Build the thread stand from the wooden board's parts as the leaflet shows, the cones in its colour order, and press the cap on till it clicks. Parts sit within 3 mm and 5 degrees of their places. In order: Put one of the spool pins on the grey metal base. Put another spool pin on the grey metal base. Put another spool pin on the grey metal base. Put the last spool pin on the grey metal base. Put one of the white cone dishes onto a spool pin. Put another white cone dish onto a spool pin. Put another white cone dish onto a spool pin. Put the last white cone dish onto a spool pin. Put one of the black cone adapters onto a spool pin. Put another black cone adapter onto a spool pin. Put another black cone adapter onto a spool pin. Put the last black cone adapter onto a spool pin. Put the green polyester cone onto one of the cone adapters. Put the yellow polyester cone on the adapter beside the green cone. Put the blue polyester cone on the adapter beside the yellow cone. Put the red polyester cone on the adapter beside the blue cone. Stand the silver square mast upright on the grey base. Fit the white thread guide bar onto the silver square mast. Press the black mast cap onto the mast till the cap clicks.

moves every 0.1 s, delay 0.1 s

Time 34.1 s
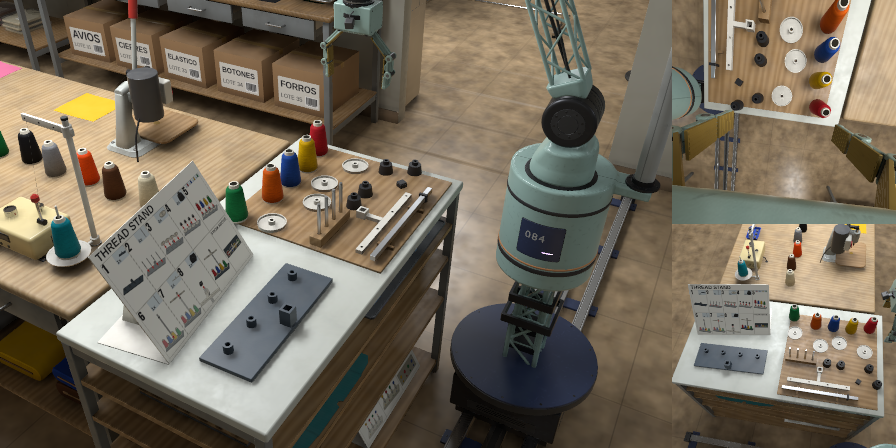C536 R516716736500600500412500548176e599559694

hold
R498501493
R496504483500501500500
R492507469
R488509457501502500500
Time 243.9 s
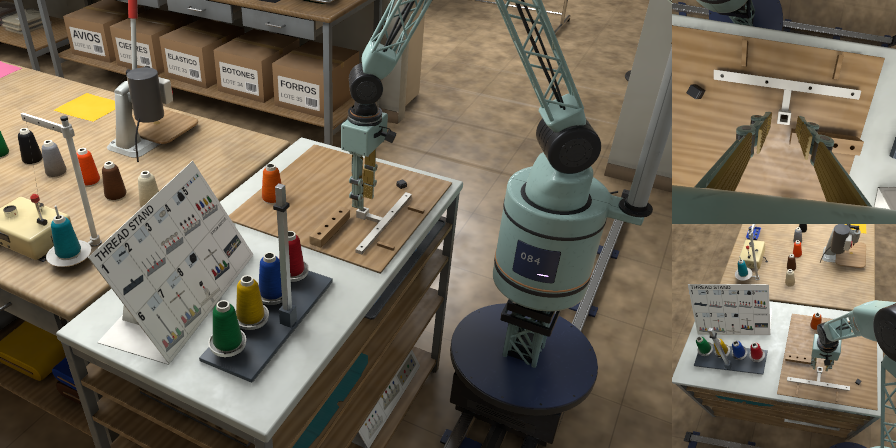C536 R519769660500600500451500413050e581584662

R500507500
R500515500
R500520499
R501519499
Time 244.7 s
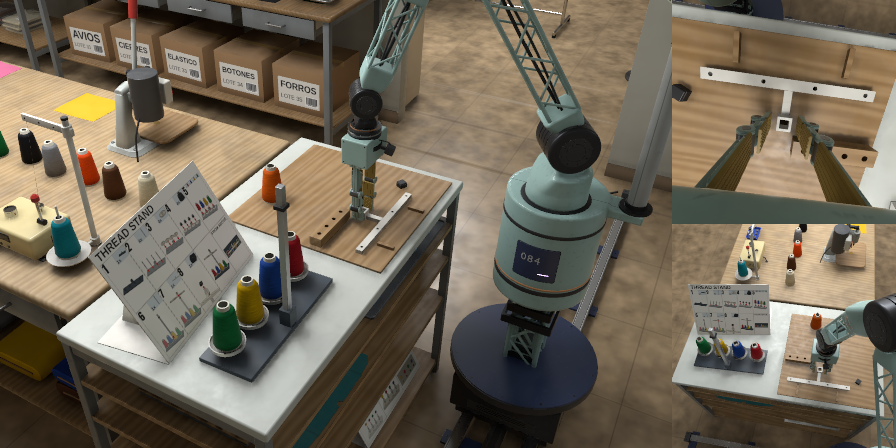C536 R519779660500600500451500413050e572589662

hold
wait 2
R500501500500500500460
R500501500500500500460
R500500500500500500460
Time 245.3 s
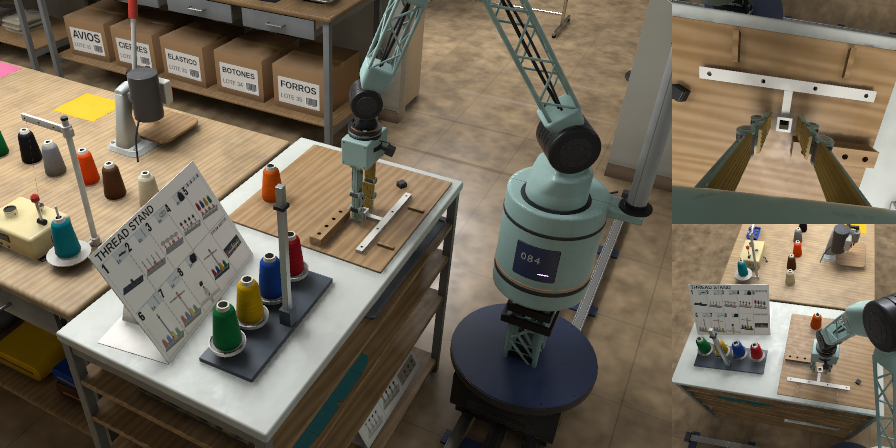C536 R519780660500600500451500413049e572589662

R500499500500500500460
R500500500500500500470
hold
R500498500
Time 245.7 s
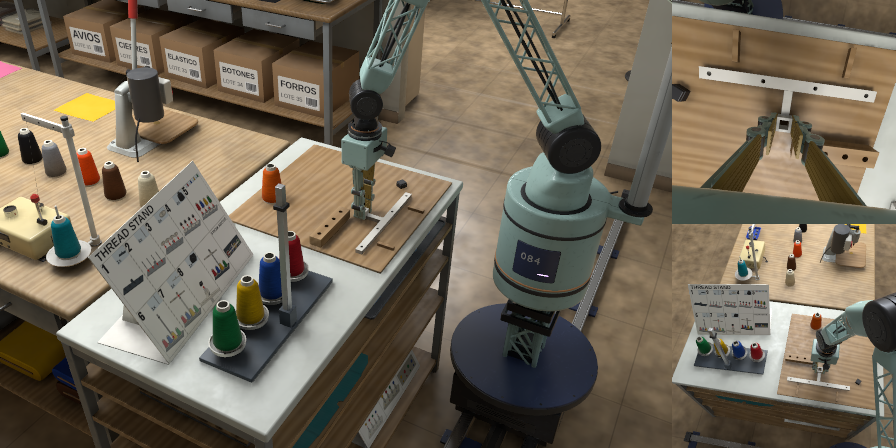C536 R519780660500600500451500413027e572589662

R500488500
R500476499
R500461494500504500500
R498453489500508499500
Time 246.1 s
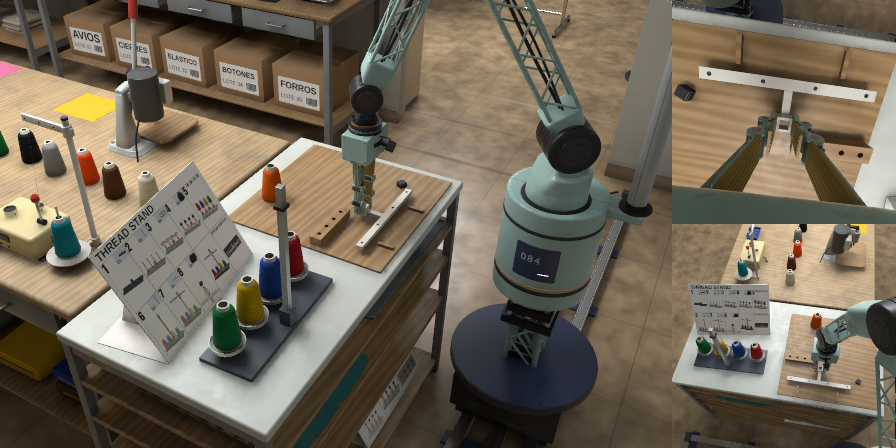C536 R519772659499600500450500413027e581584661

R497453481500513499500
R495461475500517499500
R495468472500518499500
R495471473499518499500
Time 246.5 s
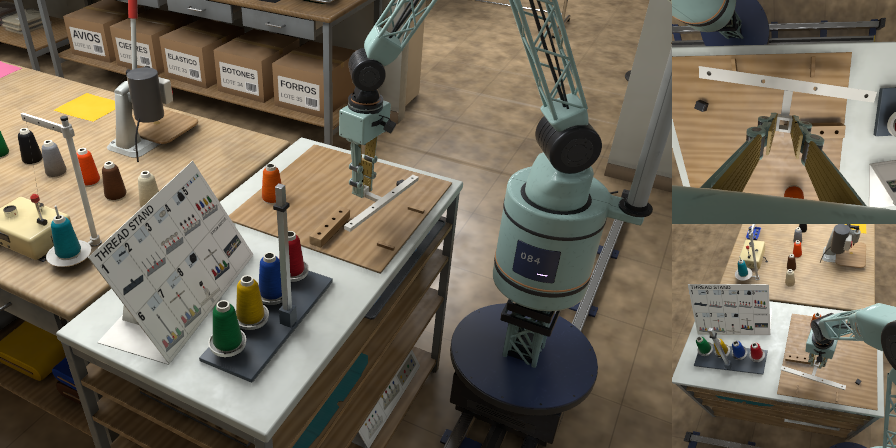C536 R518753650499600501432500426027e595577657

R496473472498519499500
R495472472498519500500
R495473472499518500500
R495473473499518499500
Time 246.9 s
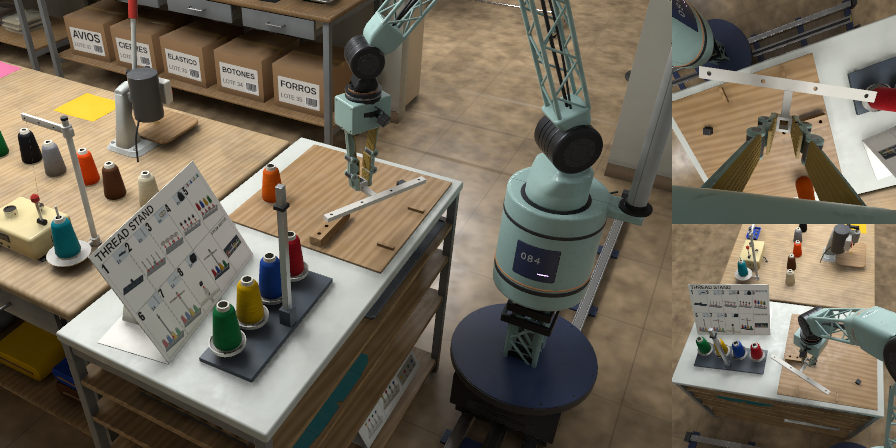C536 R516740638499600501414500449027e602575653

R495473473498519499500
R495472472498519499500
R495472472498519500500
R495473473499518500500
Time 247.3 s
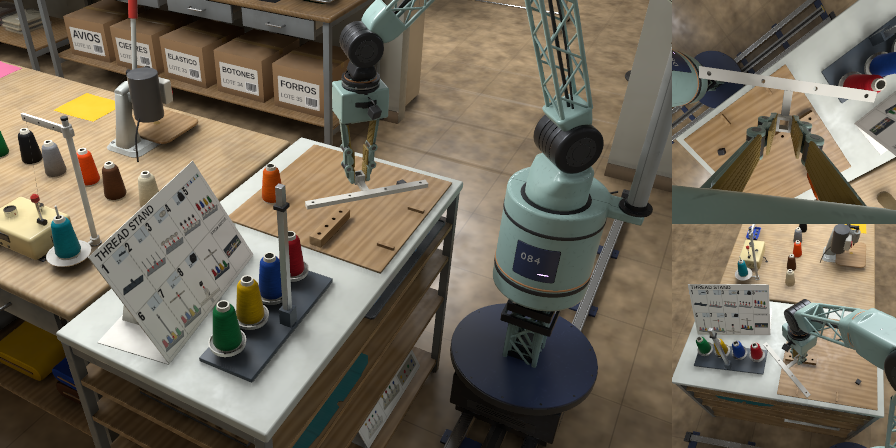C536 R514728626499600501403500476027e607574650

R495473473499518500500
R495473472499519499500
R496472473498519499500
R496472473498518500500
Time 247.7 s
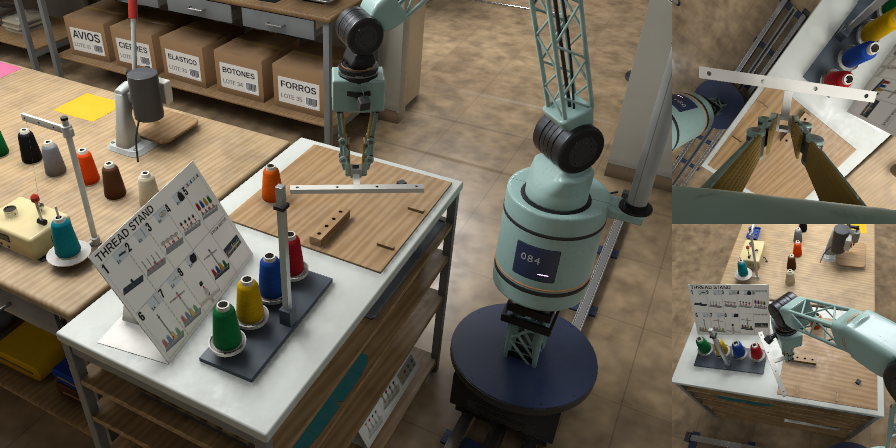C536 R512715614500600501400500506027e610573647

R496473473499518500500
R495473472499519499500
R495473472499518499500
R495473473499518499500
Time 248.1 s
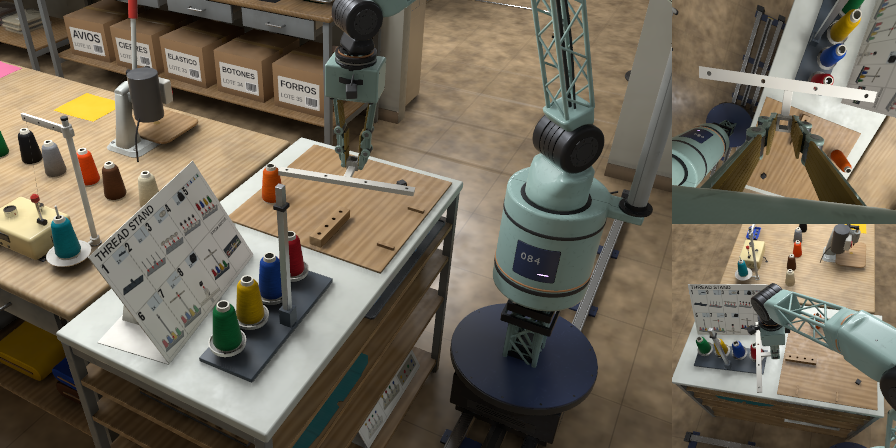C536 R510703602500600501406499534027e610573644

R496473473499518500500
R495473473499518500500
R496473473498519500500
R495473473498519500500
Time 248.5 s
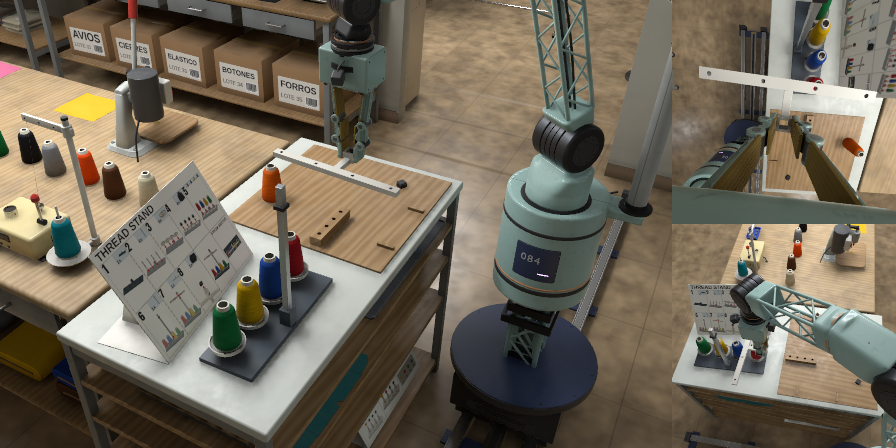C536 R508690590500600501420499560027e610574640

R495473473499518500500
R494474473499518499500
R494476474499518499500
R493477475499518500500
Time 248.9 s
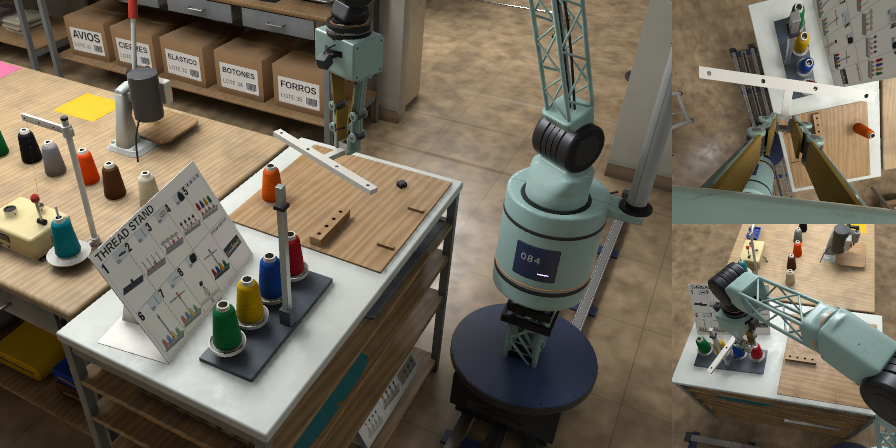C536 R506678578500600501440499580027e606576635

R491480475499518500500
R489482476499519500500
R487484477499519500500
R487486478499518500500
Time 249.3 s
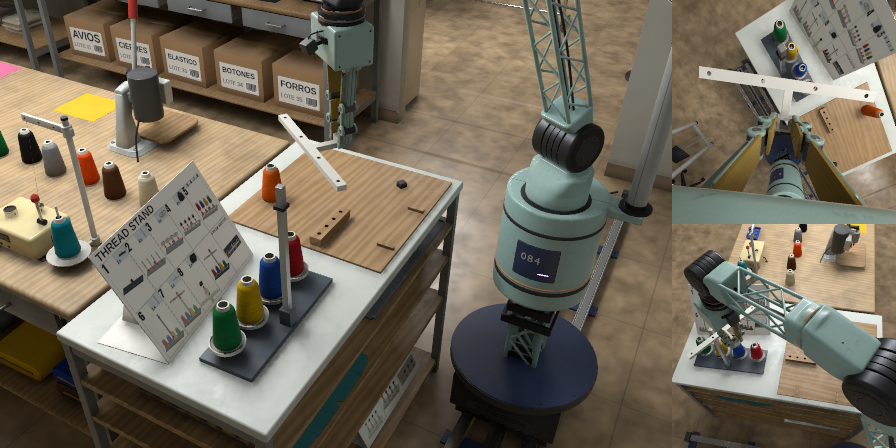C536 R502669567500600501467499594027e601579629

R484490480499518500500
R482494481499518501500
R479498483499518501500
R476502485499519501500
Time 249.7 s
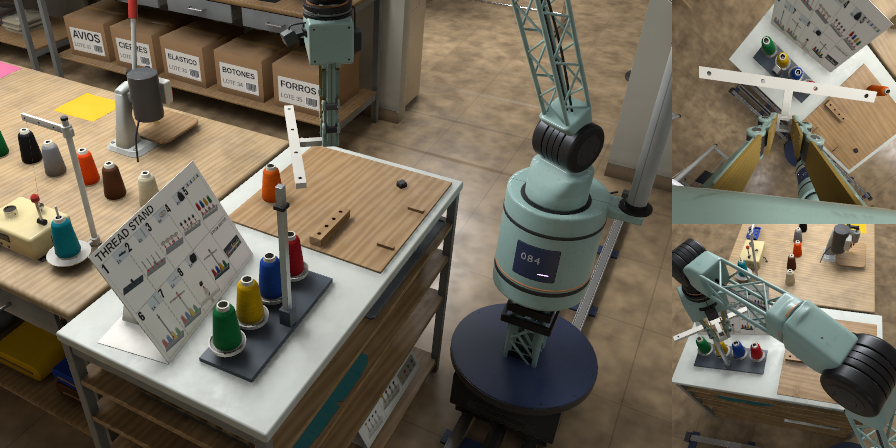C536 R495664559500600501494499600027e592585622

R472507487499519500500
R471511489499518500500
R469513490499518501500
R470515490500518502500
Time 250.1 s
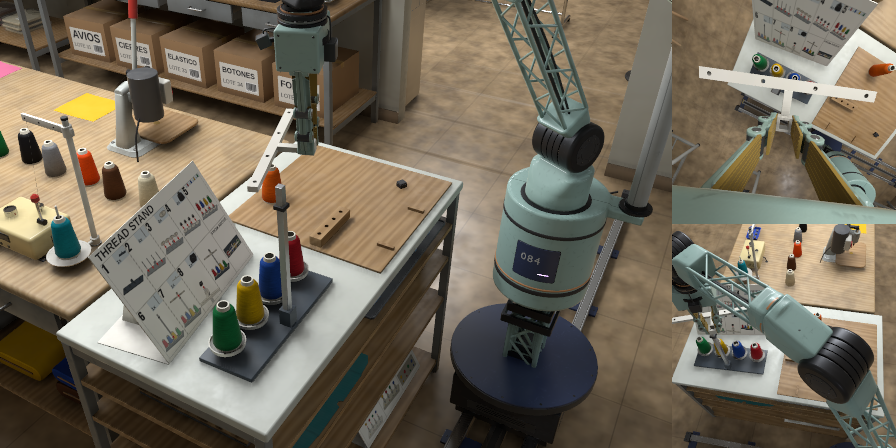C536 R483667553501600500524499597027e580593615

R472521491500516502500
R477526492499513501500
R487524496499508501500
R496518498
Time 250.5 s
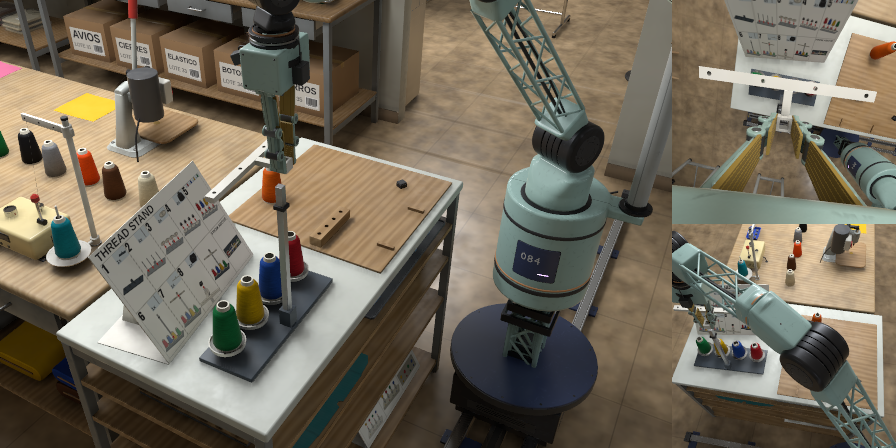C536 R472677549502600500545499589027e571601611

R501510500
R501505501
hold
hold
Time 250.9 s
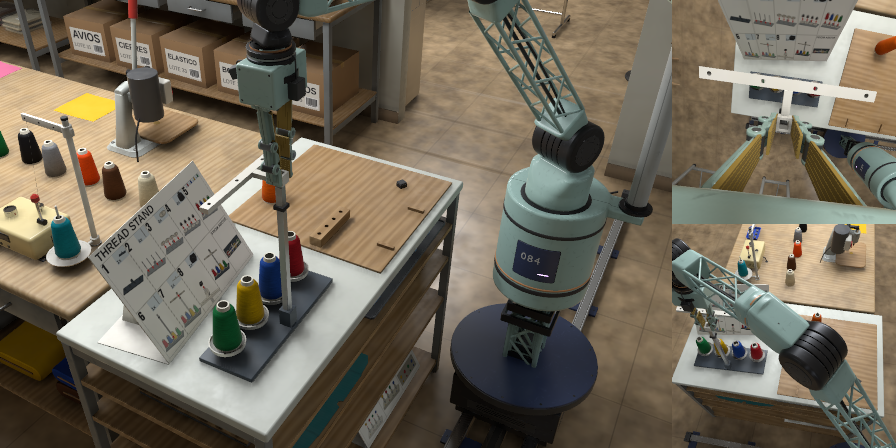C536 R472681549500600500546500589027e572600612

hold
R500503500
R499507500
R499508500
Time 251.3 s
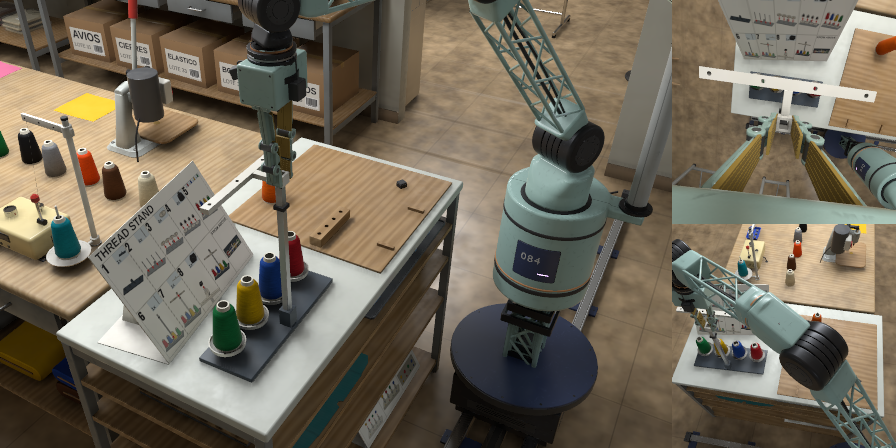C536 R472683549500600500546500589027e572600612

R500506500
R500502500500500501500
R500500500
hold
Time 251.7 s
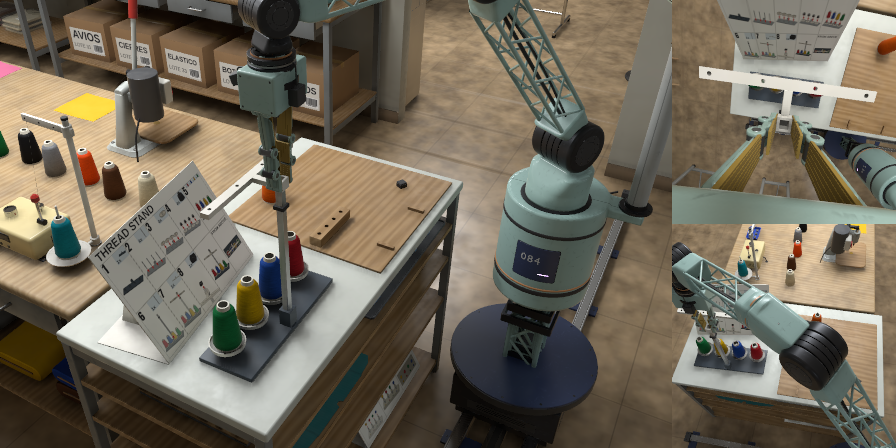C536 R472684549500600500546500589027e572600612

hold
R500508500
R500515500
R500518500
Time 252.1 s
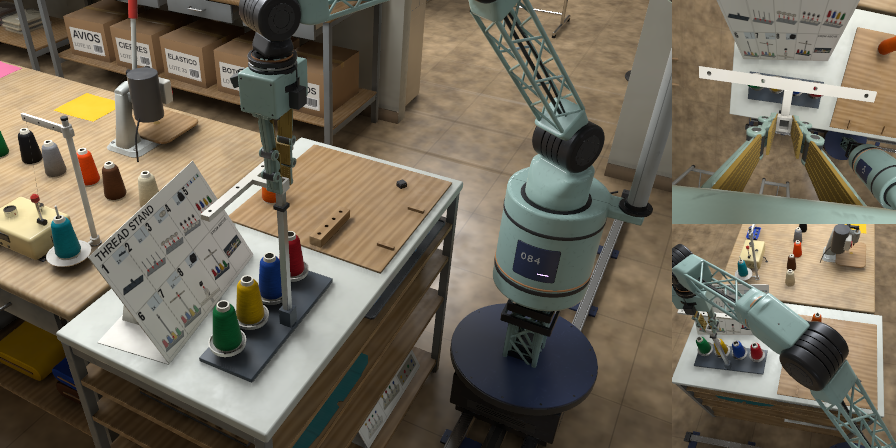C536 R472688549500600500546500589027e572600612

R500515500
R500512500
R500508500
R501505500
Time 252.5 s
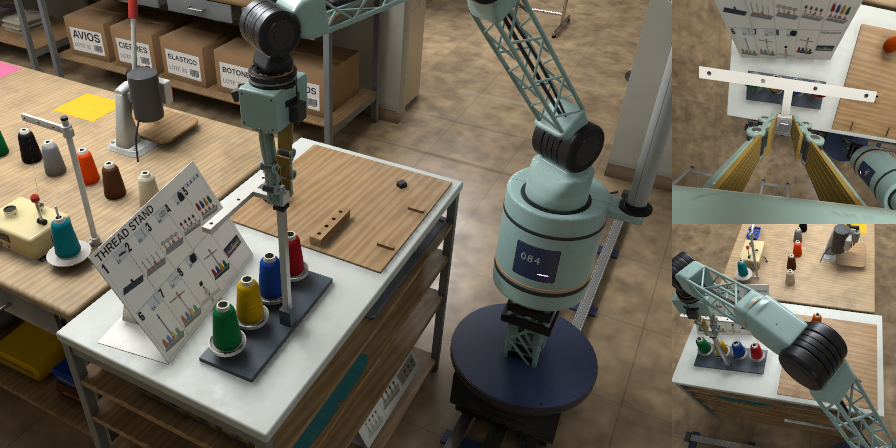C536 R472694549500600500546500589027e572600612

R500502500
hold
R500500500
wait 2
R500501500500500500518
hold
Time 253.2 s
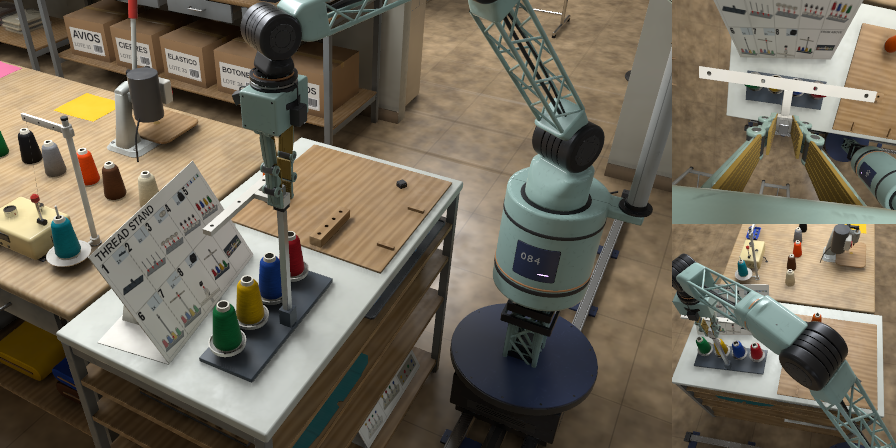C536 R472694549500600500546500589027e572600612

hold
hold
hold
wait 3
R500489500
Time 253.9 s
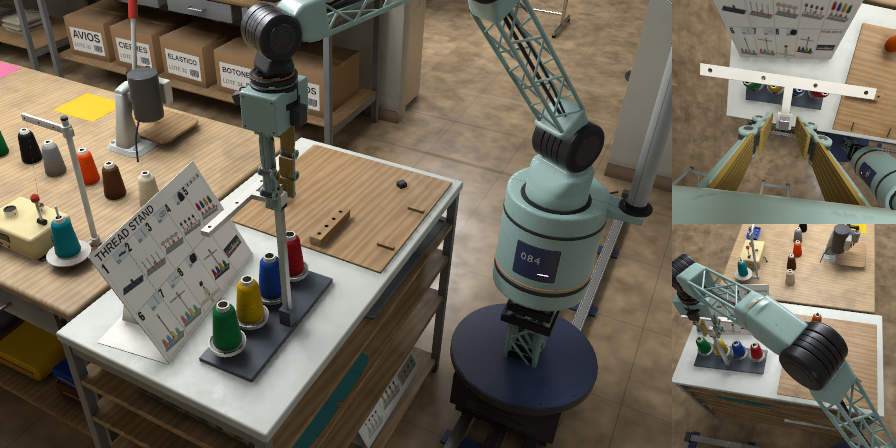C536 R472695549500600500546500589045e572600612

R500476500
R500462501
R502457503
R509466516500502499500
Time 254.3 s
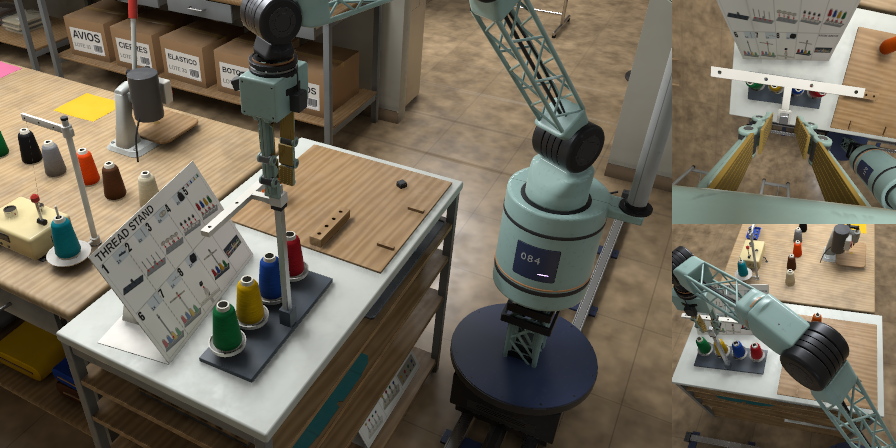C536 R472682550499600500546501589045e573599613

R516482531500503499500
R519503540500504499500
R522517542500504499500
R522524541500504498500
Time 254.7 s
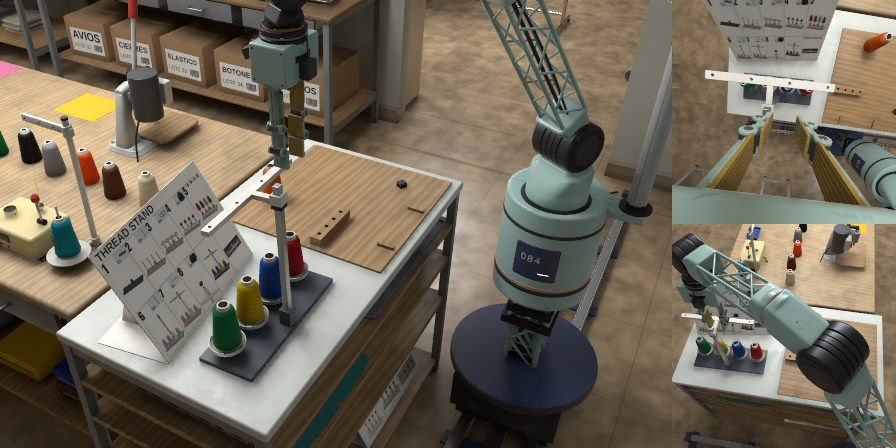C536 R479678563500600499550501586045e583589624

R521524542500504499500
R521524541501504499500
R522524541501504499500
R521524541501504499500
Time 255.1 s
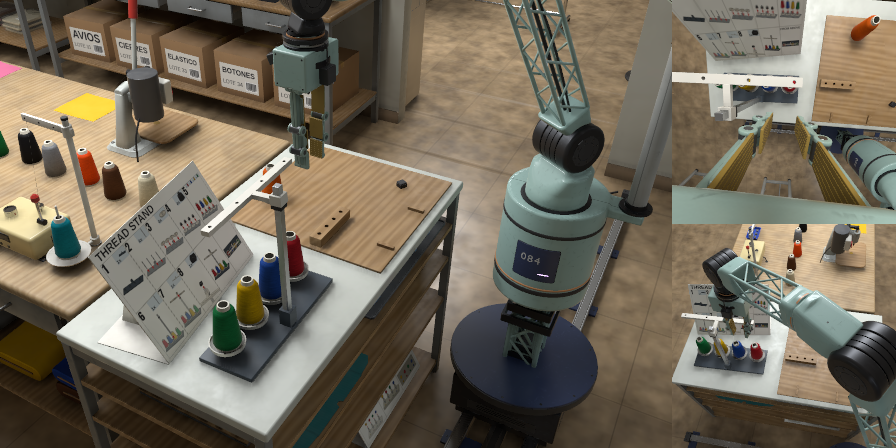C536 R489689582501600498555502583045e594581635

R521524542501505498500
R522524541501505498500
R522524541501504499500
R522524541501504499500
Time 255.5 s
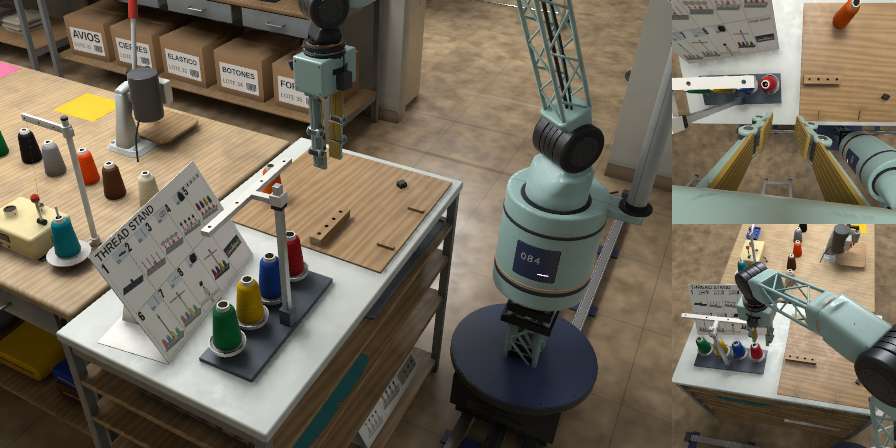C536 R498701600502600497561501579045e601576644

R521524541501504499500
R521524541501504499500
R522524541501504499500
R521525541501504499500
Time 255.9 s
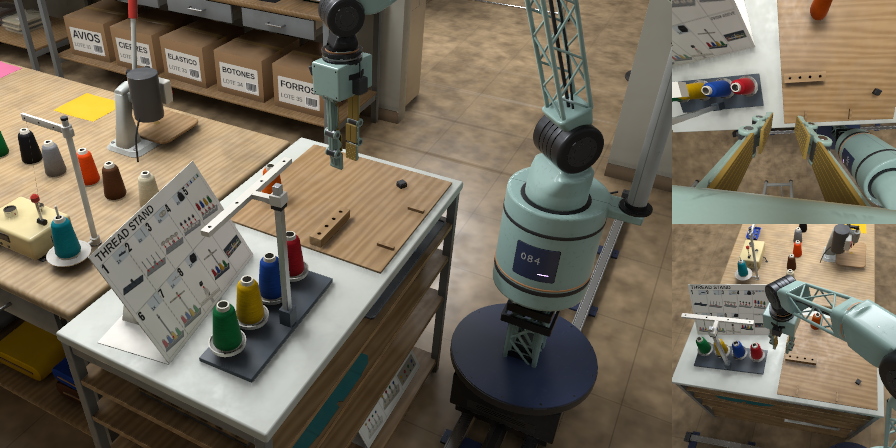C536 R508712618502600496566502575045e608573652

R521525541502504499500
R521524541502504499500
R521524541501504499500
R521524541501504499500
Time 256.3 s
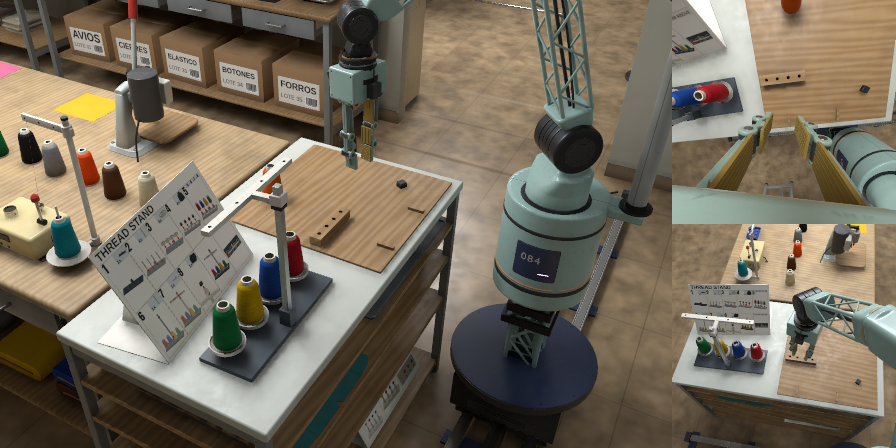C536 R517723637503600495571502571045e611572658

R521524541502504499500
R521525541502504499500
R521525541502504499500
R521525541502504499500
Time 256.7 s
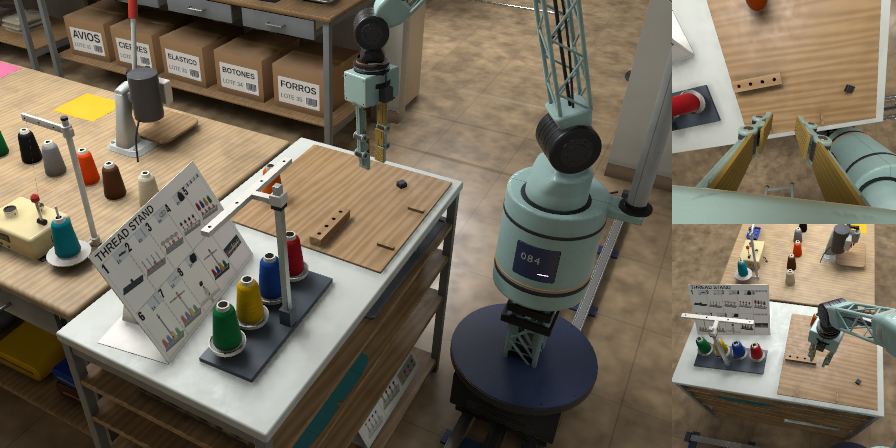C536 R527735655504600493575502566045e612572664

R521525541502504499500
R521525542502504499500
R521524541502504499500
R521525541502504499500
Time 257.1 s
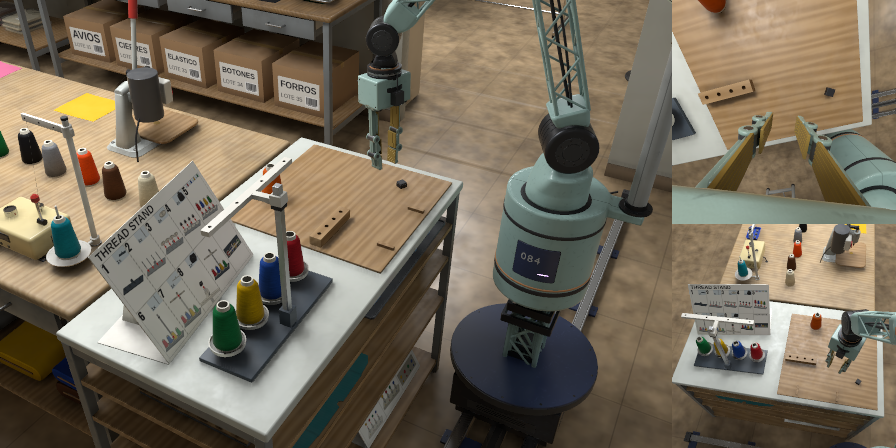C536 R536746673504600492579502561045e609572672

R522525541502504499500
R521525542503504499500
R520525540503504499500
R516530533503503499500
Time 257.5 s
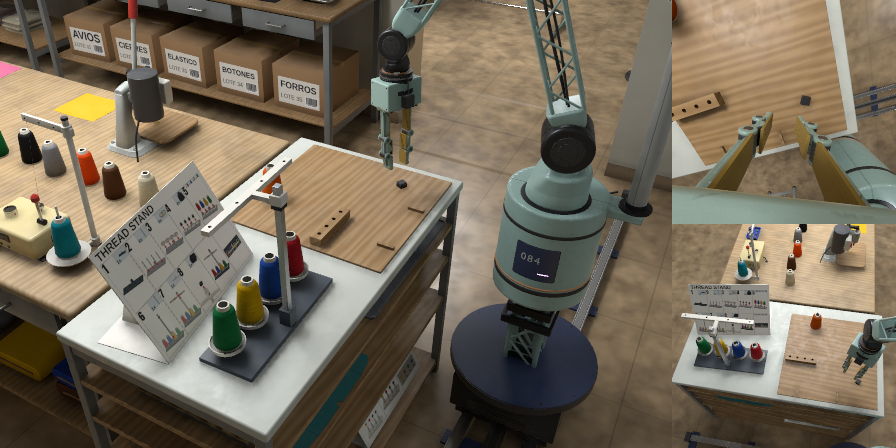C536 R546757692504599491583502556045e604575682

R511532524503502499500
R505526512
R501517504
R500510500
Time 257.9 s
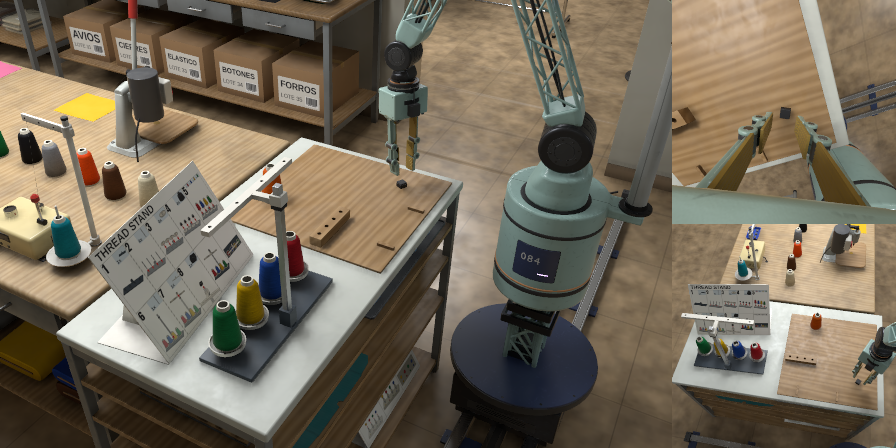C536 R550769700504600491585501553045e595579689

R500505499
R499502500501500500500
hold
hold
